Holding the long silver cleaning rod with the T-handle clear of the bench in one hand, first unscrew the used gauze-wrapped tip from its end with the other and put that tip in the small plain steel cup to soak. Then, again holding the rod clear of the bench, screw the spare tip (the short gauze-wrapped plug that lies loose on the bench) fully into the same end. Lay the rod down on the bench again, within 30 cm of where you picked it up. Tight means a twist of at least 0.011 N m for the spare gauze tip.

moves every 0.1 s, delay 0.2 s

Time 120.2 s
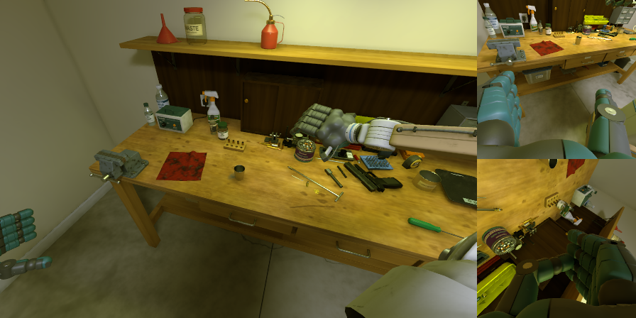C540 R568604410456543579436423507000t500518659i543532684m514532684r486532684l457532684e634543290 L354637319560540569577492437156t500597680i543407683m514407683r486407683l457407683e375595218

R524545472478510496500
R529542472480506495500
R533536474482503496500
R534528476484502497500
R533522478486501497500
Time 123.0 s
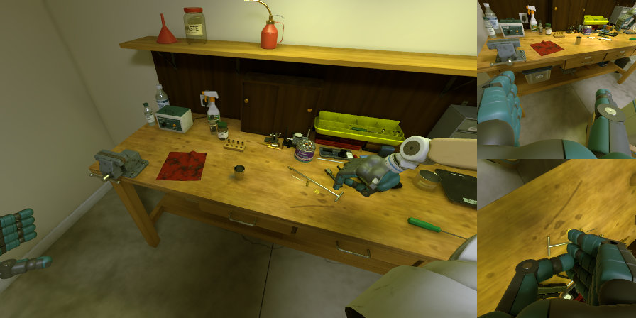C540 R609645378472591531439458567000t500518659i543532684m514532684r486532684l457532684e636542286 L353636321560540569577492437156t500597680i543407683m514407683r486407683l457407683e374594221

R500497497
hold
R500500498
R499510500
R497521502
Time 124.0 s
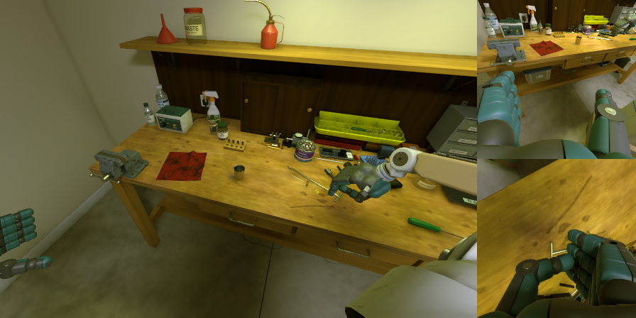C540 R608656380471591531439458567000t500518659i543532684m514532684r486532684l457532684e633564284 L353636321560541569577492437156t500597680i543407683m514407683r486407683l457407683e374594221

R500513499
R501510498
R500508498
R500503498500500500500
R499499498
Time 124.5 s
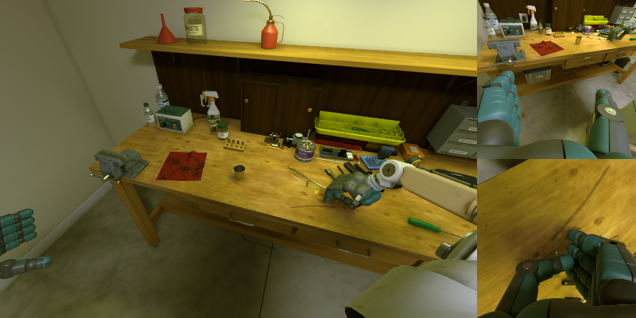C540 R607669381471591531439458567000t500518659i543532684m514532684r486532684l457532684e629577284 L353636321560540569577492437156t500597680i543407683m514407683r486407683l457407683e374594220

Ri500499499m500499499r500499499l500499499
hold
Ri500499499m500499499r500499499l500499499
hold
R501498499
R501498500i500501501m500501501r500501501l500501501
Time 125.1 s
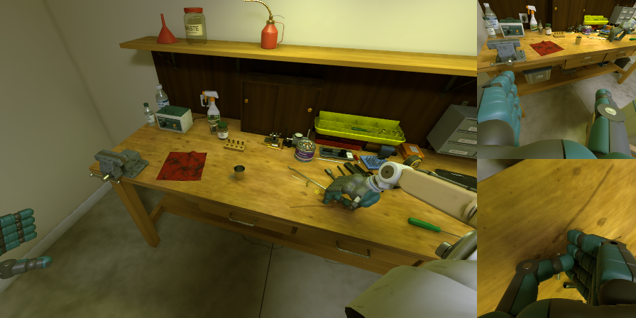C540 R607671381471591531439458567000t500518659i543531683m514531683r486531683l457531683e628578284 L353636321560540569577492437156t500597680i543407683m514407683r486407683l457407683e374594221

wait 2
Ri500501501m500501501r500501501l500501501
hold
R502498495
R506499491i500499499m500499499r500499499l500499499
R509499488i500498498m500498498r500498498l500498498
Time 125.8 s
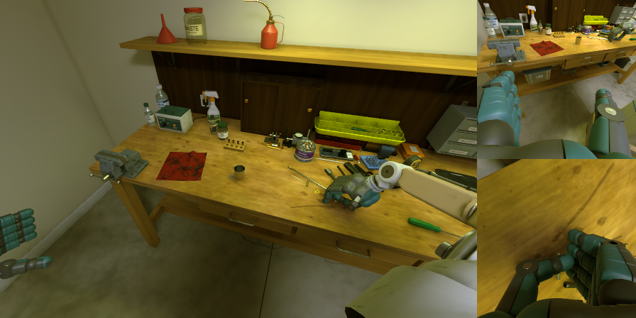C540 R607671381471591531439458567000t500518659i543533684m514533684r486533684l457533684e628578284 L353636321560540569577492437156t500597680i543407683m514407683r486407683l457407683e374594221

R511499486i500497498m500497498r500497498l500497498
R514499484i500497498m500497498r500497498l500497498
R515498482
R515499479500501500500i500499500m500499500r500499500l500499500
R514499478500502500500i500500501m500500501r500500501l500500501
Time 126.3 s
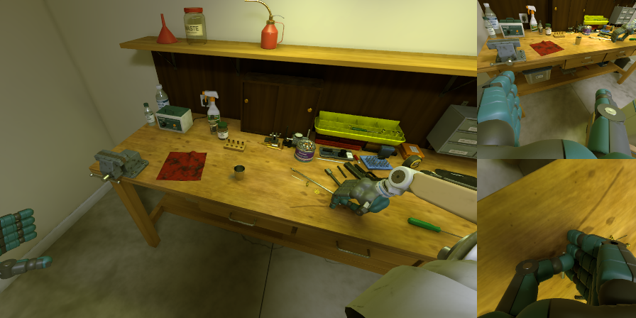C540 R613672375471591531439458567000t500518659i543531682m514531682r486531682l457531682e631574280 L353636321560540569577492437156t500597680i543407683m514407683r486407683l457407683e374594221

R511498477500503500500i500501502m500501502r500501502l500501502
R509499476500505500500i500500502m500500502r500500502l500500502
R505499474500507500500i500500502m500500502r500500502l500500502
R500499473499509500500
R494500475499511500500i500499500m500499500r500499500l500499500
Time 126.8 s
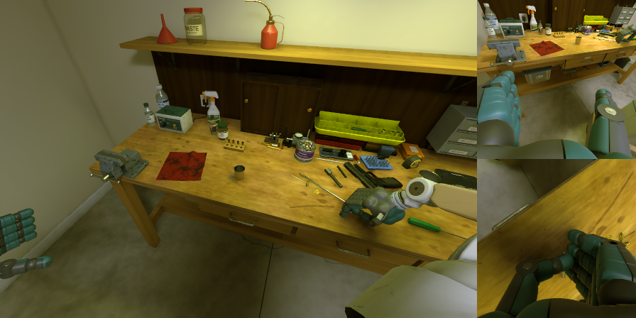C540 R619671363473590534444457571000t500518659i543532684m514532684r486532684l457532684e636566273 L353636321560540569577492437156t500597680i543407683m514407683r486407683l457407683e374594221

R488500477499513500500i500498498m500498498r500498498l500498498
R483500479499514500500i500499498m500499498r500499498l500499498
R479500482499514500500i500500498m500500498r500500498l500500498
R477500484499515500500i500500498m500500498r500500498l500500498
R476500486499515500500
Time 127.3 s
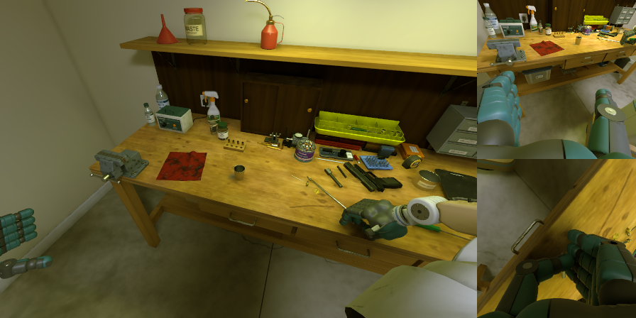C540 R614671352482590539462457582000t500518659i543532684m514532684r486532684l457532684e640556266 L353636321560540569577492437156t500597680i543407683m514407683r486407683l457407683e374594221

R476499487500515500500i500498499m500498499r500498499l500498499
R476499487500515500500i500497501m500497501r500497501l500497501
R476499487499514500500i500497502m500497502r500497502l500497502
R477499487499514500500i500495502m500495502r500495502l500495502
R477500487500514500500i500496502m500496502r500496502l500496502
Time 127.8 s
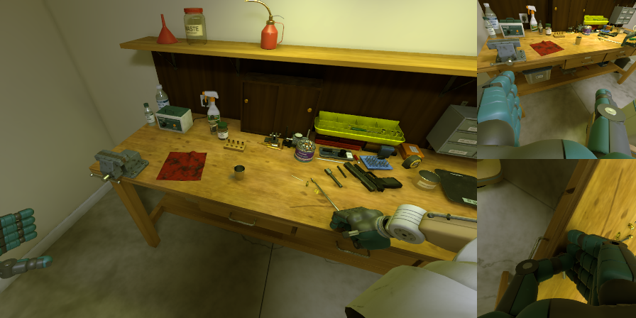C540 R602671345493590542486457589000t500518659i543532683m514532683r486532683l457532683e639561260 L353636321560540569577492437156t500597680i543407683m514407683r486407683l457407683e374594221

R477500487499514500500
R478501487499513500500i500499500m500499500r500499500l500499500
R479501488499512500500i500500498m500500498r500500498l500500498
R481501489499510501500i500505498m500505498r500505498l500505498
R484501491499508501500i500506498m500506498r500506498l500506498
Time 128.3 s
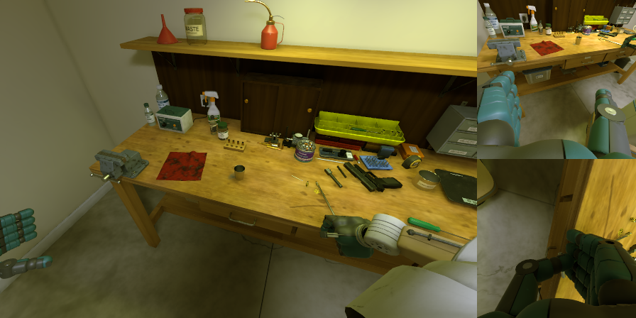C540 R590671339505590543510457590000t500518659i543530685m514530685r486530685l457530685e634577251 L353636321560540569577492437156t500597680i543407683m514407683r486407683l457407683e375594222

R490500494499505500500i500506498m500506498r500506498l500506498
R496499497i500503498m500503498r500503498l500503498
Ri500499500m500499500r500499500l500499500
Ri500496501m500496501r500496501l500496501
hold
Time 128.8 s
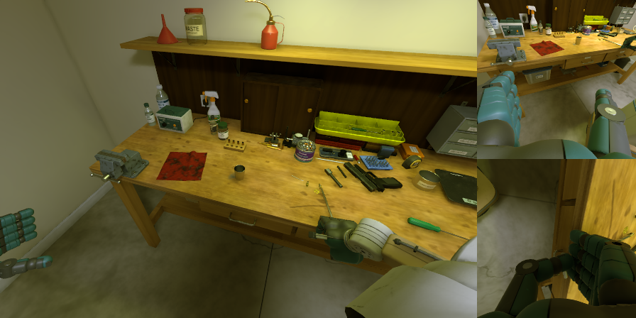C540 R584671335509591541519458589000t500518659i543536682m514536682r486536682l457536682e627589245 L353636321560540569577492437156t500597680i543407683m514407683r486407683l457407683e375594222

Ri500495502m500495502r500495502l500495502
Ri500494502m500494502r500494502l500494502
R501500499i500494502m500494502r500494502l500494502
R501501499i500495500m500495500r500495500l500495500
Ri500498499m500498499r500498499l500498499
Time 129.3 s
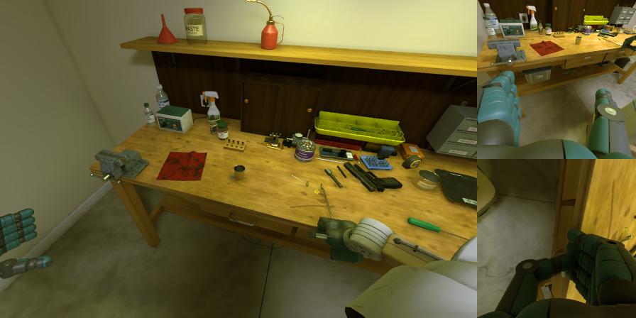C540 R584671336509591541518458589000t500518659i543530685m514530685r486530685l457530685e627589245 L353636321560540569577492437156t500597680i543407683m514407683r486407683l457407683e375594222

Ri500503498m500503498r500503498l500503498
Ri500506498m500506498r500506498l500506498
hold
R502499501t500448522i500493500m500493500r500491500l500491500
R502497505t500456520i500495500m500495500r500493500l500493500
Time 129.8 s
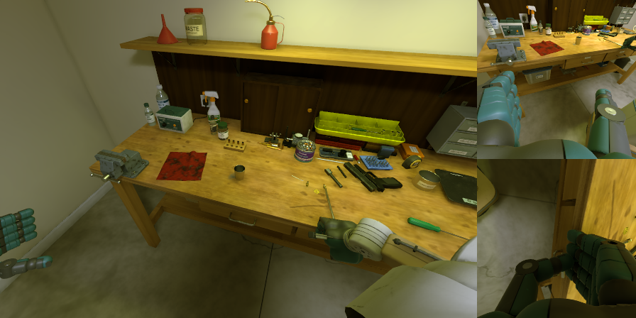C540 R584672335509591541519458589000t500518659i543532683m514532683r486532683l457532683e627589245 L353636321560540569577492437156t500597680i543407683m514407683r486407683l457407683e375594222

R502494506t500459517r500492500l500492500
R503492505501500500500t500470508
R504487504503500500500t500484503i500501500m500501500r500498500l500498500
R505481501504500499500t500491502r500501500l500501500
R505483497508500498500
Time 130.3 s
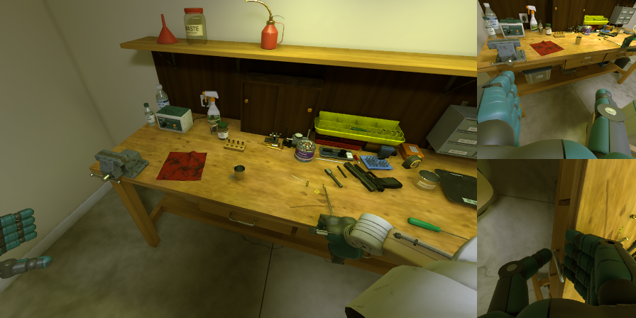C540 R585669338509590542519457588027t500474679i543527683m514527683r486527683l457527683e628587248 L353636321560540569577492437156t500597680i543407683m514407683r486407683l457407683e375594222

R505492493514500498500
R506498491517500497500r500501500l500501500
R507500490519500496500
R507500491519501496500
R507500491518501496500
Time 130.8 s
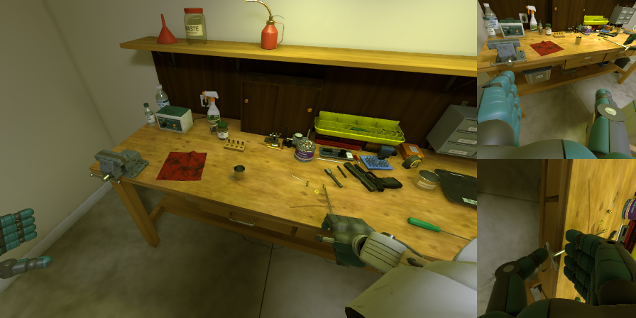C540 R588664336512579561516438577034t500469680i543528683m514528683r486528683l457528683e628584237 L353636321560540569577492437156t500597680i543407683m514407683r486407683l457407683e375594221

R505500492516500497500
R505501493513500497500
R504501495509500498500
R502500497
hold
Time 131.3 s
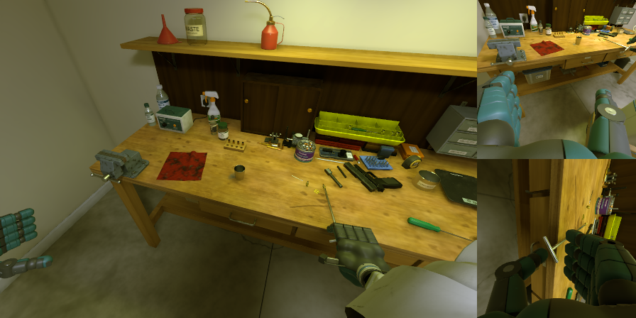C540 R591664334517559579512419558034t500469680i543528683m514528683r486528683l457528683e612592213 L353636321560540569577492437156t500597680i543407683m514407683r486407683l457407683e375594222

hold
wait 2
R501503499500499500500
R502506499500497500500
R503508499500496500500
R504510499500496500500
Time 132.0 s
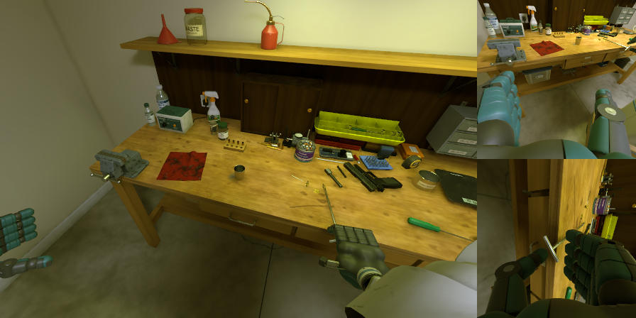C540 R591665333517556581511417555034t500469680i543528683m514528683r486528683l457528683e610593211 L353636321560540569577492437156t500597680i543407683m514407683r486407683l457407683e375594222

R503511500500495501500
R503510501500495501500
R503506506
R503502511
R502501513
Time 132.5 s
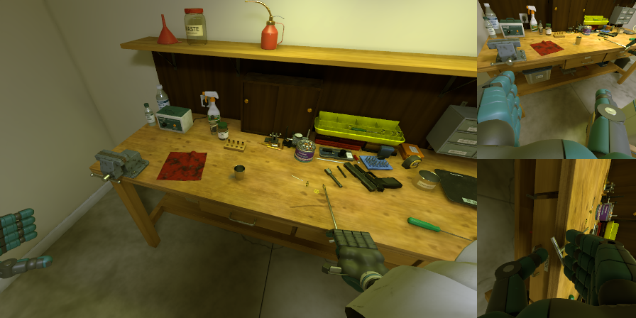C540 R592670333510556582507417556034t500469680i543528683m514528683r486528683l457528683e612592212 L353636321560540569577492437156t500597680i543407683m514407683r486407683l457407683e375593222

R502501511
R502502510
R503503509
R502504508
R501504505
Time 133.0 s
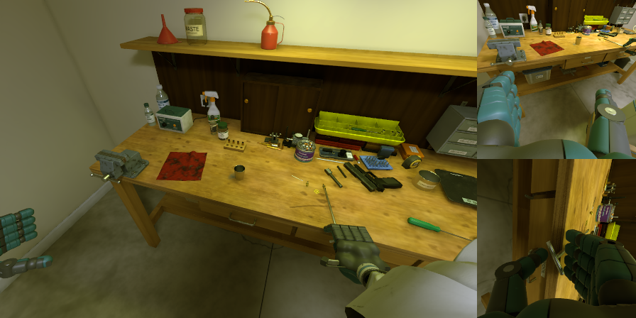C540 R592672339509556582507417556034t500469680i543528683m514528683r486528683l457528683e614594218 L353636321560540569577492437156t500597680i543407683m514407683r486407683l457407683e375594222

R501503501
R501500500
hold
hold
Rt500512500
Rt500518496
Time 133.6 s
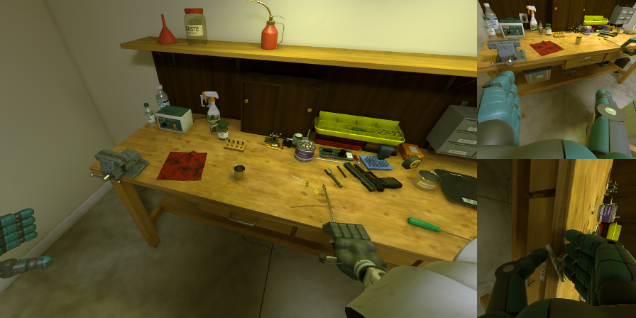C540 R593674342509556582507417556034t500469680i543528683m514528683r486528683l457528683e613596221 L353636321560540569577492437156t500597680i543407683m514407683r486407683l457407683e375594222

Rt500522492
Rt500521491
Rt500521490
Rt500520489
Rt500519488
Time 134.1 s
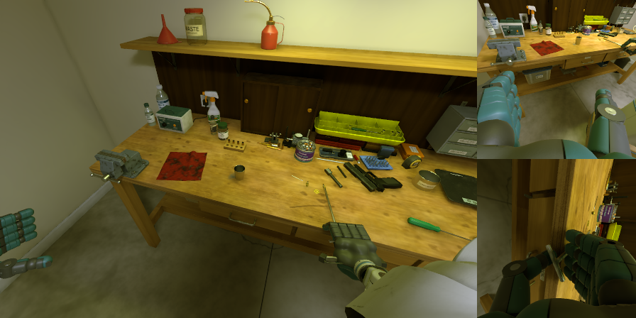C540 R593674342509556582507417556013t500489674i543528683m514528683r486528683l457528683e613596221 L353636321560540569577492437156t500597680i543407683m514407683r486407683l457407683e375594222

Rt500518487
Rt500517486
Rt500516485
Rt500516484
Rt500515484
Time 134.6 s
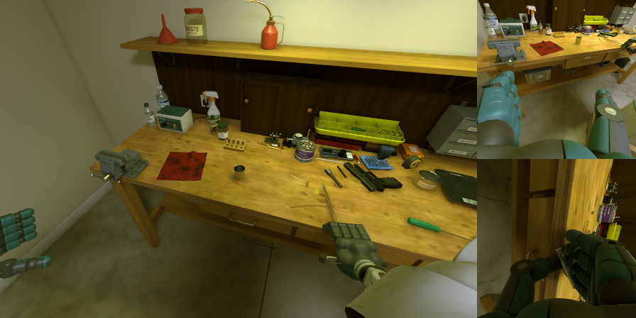C540 R593674342509556582507417556000t500511661i543529683m514529683r486529683l457529683e613596221 L353636321560540569577492437156t500597680i543407683m514407683r486407683l457407683e375594222

R501498499
R501494499502500499500t500511493
R501489500504500499500t500511493
R501485500505500500500t500511493m500497500
R502482501506500500500t500512491r500497500
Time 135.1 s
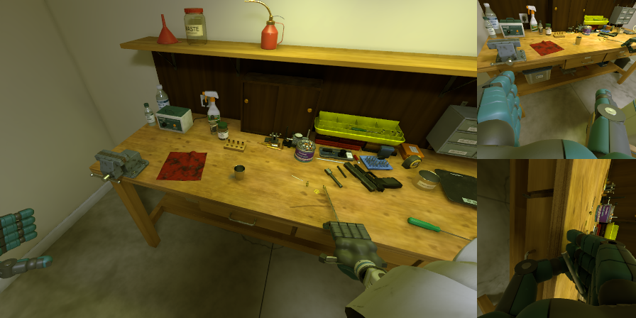C540 R593672342509554584506416554000t500519655i543530684m514530684r486530684l457530684e613596220 L353636321560540569577492437156t500597680i543407683m514407683r486407683l457407683e375594222

R502478503509500499500t500512487m500496499r500496499
R501474506511500499500t500513484m500495499
R501472508512500499500
R502471509513500499500
R502472511513500499500
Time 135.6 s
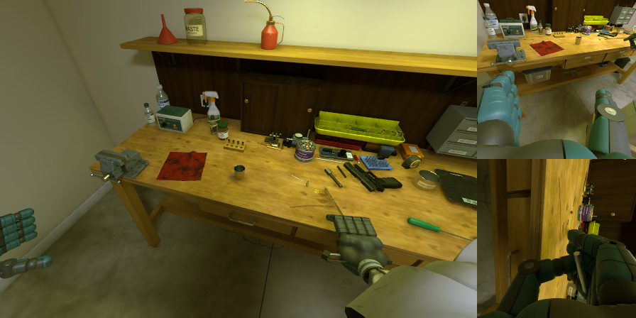C540 R593661345510541591505409540000t500524653i543532684m514532684r486532684l457532684e614594218 L353636321560540569577492437156t500597680i543407683m514407683r486407683l457407683e375594222

R502473513513501498500
R502475515513501498500
R502475516512500499500
R502474515510500499500
R503474512509500499500
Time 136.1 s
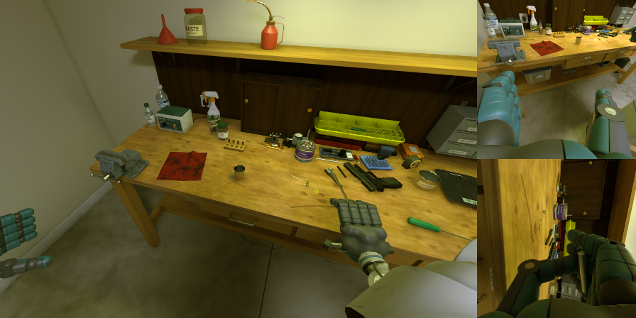C540 R594646352511519598502402519000t500524652i543532684m514532684r486532684l457532684e615594220 L353636321560540569577492437156t500597680i543407683m514407683r486407683l457407683e375594222

R502472506
R501472501
R500475499
R500481499
R500489499
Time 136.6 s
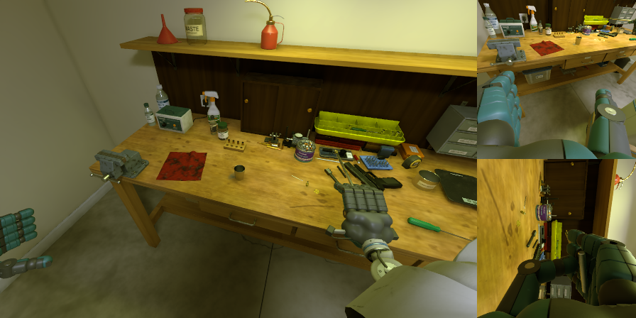C540 R595632357510510599501400510000t500524652i543532684m514532684r486532684l457532684e622589226 L353636321560540569577492437156t500597680i543407683m514407683r486407683l457407683e375594222

hold
hold
hold
Lt500507495i500498498m500498498r500498498l500498498
R501499499501500500500 Lt500493502
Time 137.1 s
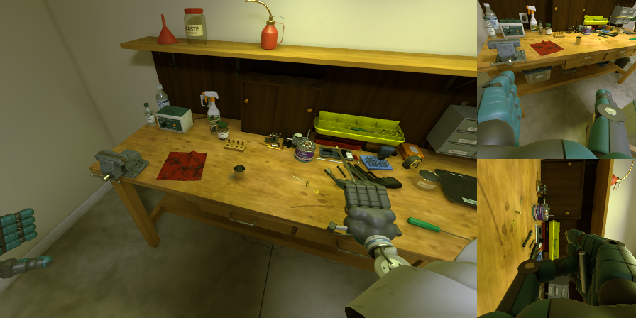C540 R594628357511509599501400509000t500524652i543532684m514532684r486532684l457532684e625585227 L353636321560540569577492437156t500597680i543407683m514407683r486407683l457407683e375594222

Lt500474509
Lt500474509i500502500m500502500r500502500l500502500
Lt500473508i500504501m500504501r500504501l500504501
Lt500473506i500504501m500504501r500504501l500504501
Lt500473504i500504501m500504501r500504501l500504501
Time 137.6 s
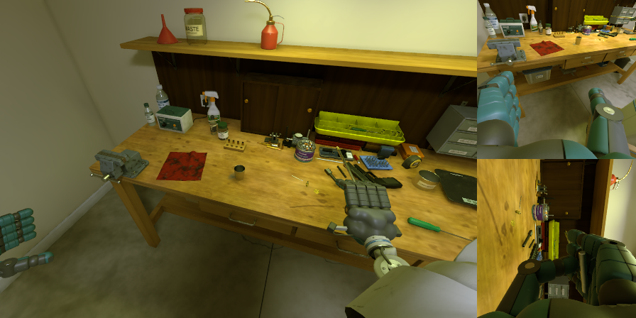C540 R594628357511509599501400509000t500524652i543532684m514532684r486532684l457532684e624586227 L353636321560540569577492437152t500583685i543405682m514405682r486405682l457405682e375594222

Lt500473502i500504500m500504500r500504500l500504500
Lt500473500i500504500m500504500r500504500l500504500
Lt500473498i500504500m500504500r500504500l500504500
Lt500473497i500505501m500505501r500505501l500505501
Lt500474496i500506501m500506501r500506501l500506501
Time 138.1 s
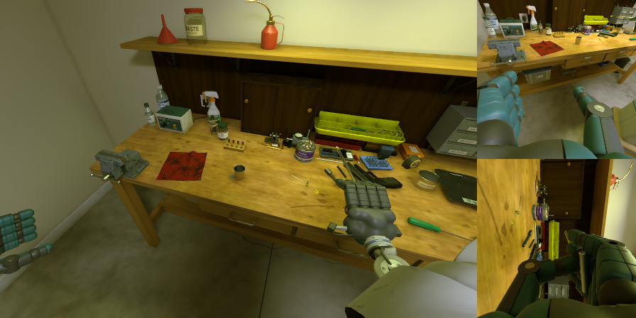C540 R594628357511509599501400509000t500524651i543532684m514532684r486532684l457532684e624586227 L353636321560540569577492437108t500546691i543412683m514412683r486412683l457412683e375594222

Lt500474494i500506501m500506501r500506501l500506501
Lt500475492i500505500m500505500r500505500l500505500
L501497498t500475491i500505500m500505500r500505500l500505500
L502496498t500476489i500505500m500505500r500505500l500505500
Lt500477488i500505500m500505500r500505500l500505500
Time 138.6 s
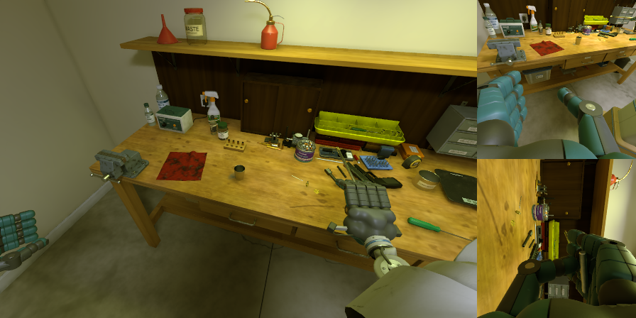C540 R594628357511509599501400509000t500524651i543532684m514532684r486532684l457532684e624586227 L353636321560540569577492437066t500512684i543420684m514420684r486420684l457420684e375594222

Lt500478487i500505500m500505500r500505500l500505500
Lt500483488
Lt500487489
R496497500500499500500t500503497 L502497500501502502500t500491490
R486494501500495500500t500505495 L505494502504505508500t500493491
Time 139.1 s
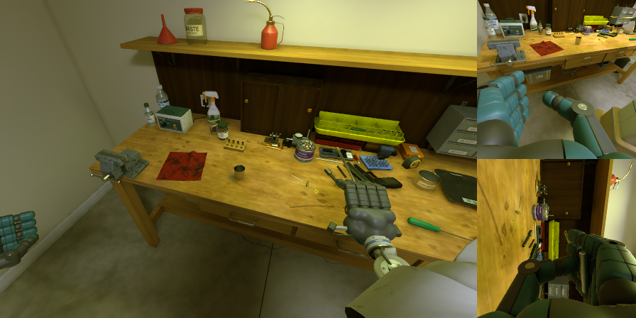C540 R594628357511509599501400509000t500524651i543532684m514532684r486532684l457532684e624586227 L353636321560540569577492437032t500484670i543426684m514426684r486426684l457426684e375594221

R476491503499491499500t500507493 L509491505507509515500t500494491
R468489504498488499500t500510490 L513487506509512520500t500495491
R462487504498486499500t500511488 L515483507511514523500t500496491
R458486505498484499500t500512487 L515482507512516524500t500496491
R457485505498483499500 L515482507512516524500t500496491
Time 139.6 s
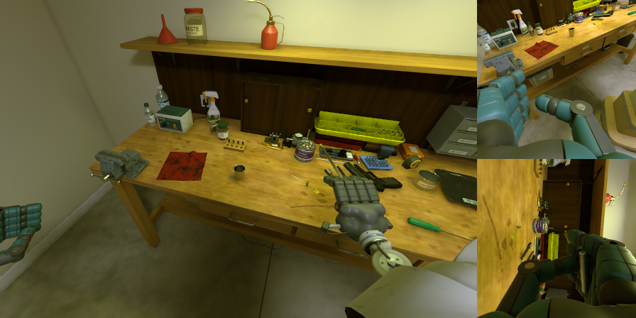C540 R582625359496511599499401511000t500524651i543532684m514532684r486532684l457532684e626585229 L358632324559547565566518427022t500475658i543427684m514427684r486427684l457427684e375594220

R456485506498483499500 L514483508512516524500t500497491
R455485506498483499500 L513483507512517524500
R456485506498483500500 L513482507513517523500
R456485506498483500500 L512482507513516523500
R456485506497483499500 L511483506512516523500
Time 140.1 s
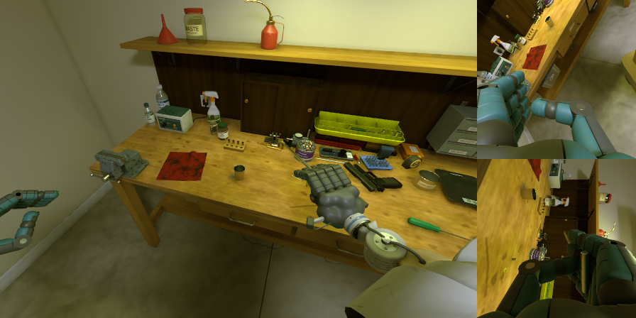C540 R560619362470515594493401514000t500525651i543533684m514533684r486533684l457533684e630582239 L364624328555558560528555421018t500471647i543427684m514427684r486427684l457427684e375595220

R458486505497484499500 L510484506512515522500
R464488504498486499500 L508486506510513519500
R470489502499488499500 L507488504508511516500
R472490502499489499500 L506488503508511515500
R473491501499490499500 L505489503508510514500
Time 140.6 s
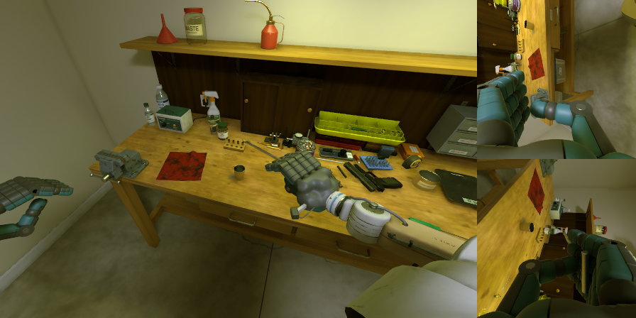C540 R534612366443520579487402515000t500525651i543533684m514533684r486533684l457533684e631583255 L370615332545567560474573437018t500470645i543427684m514427684r486427684l457427684e376595220

R475491501498490499500 L505489503507509513500
R475491501498490499500 L505489503507509513500
R473491501498489499500 L506489504508510515500
R469491500498488498500 L506488504508511517500
R465491500499487498500 L506487504509512519500
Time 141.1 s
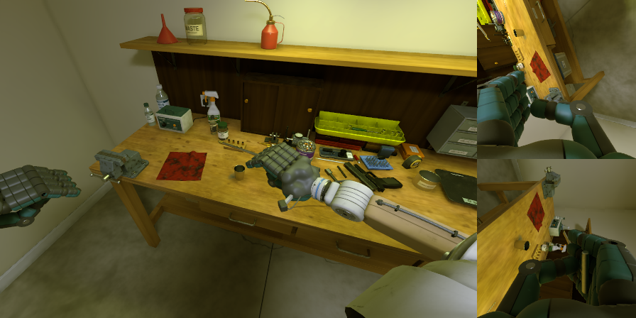C540 R520608367431523569483403515000t500525651i543533684m514533684r486533684l457533684e627589265 L373611334538569562447571453018t500470645i543427684m514427684r486427684l457427684e376596222

R459490499499485498500 L507485505510514521500
R455490498498484498500 L508484505511515523500
R452490497498484497500 L508483505511515525500
R452491496498484497500 L507484504511515525500
R452492495498484496500 L507484504511514525500
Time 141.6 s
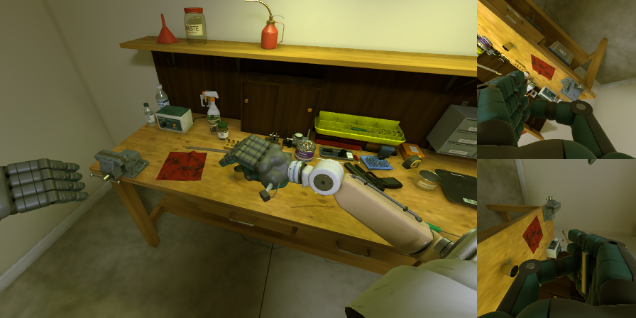C540 R499604368417527549476404512000t500526651i543533684m514533684r486533684l457533684e613602279 L376604337527570566415549483018t500470645i543427684m514427684r486427684l457427684e378597223

R452493494499484496500 L508484503511514526500
R452493494499484497500 L509483502511514526500
R452493494498484496500 L508483501511513526500
R453493494498484496500 L508484500510512526500
R452493495499485496500 L509483499510511527500
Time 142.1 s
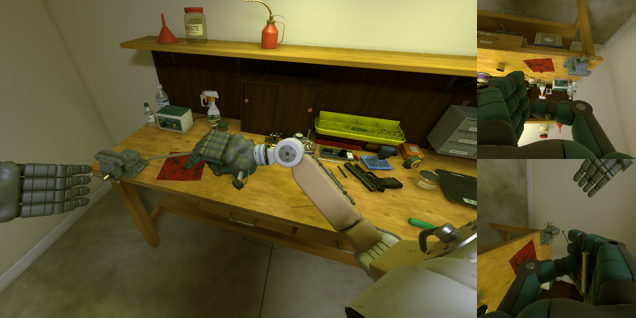C540 R473601366409533523467406505000t500526651i543533684m514533684r486533684l457533684e583615295 L380595340513565575401502515018t500470645i543427684m514427684r486427684l457427684e382601223

R452494495499485496500 L509483498510510528500
R452493494499485497500 L510484497510510528500
R453493494499485497500 L510484496510509527500
R454494495499485496500 L509485494509508526500
R455494495499486496500 L508486494507506523500
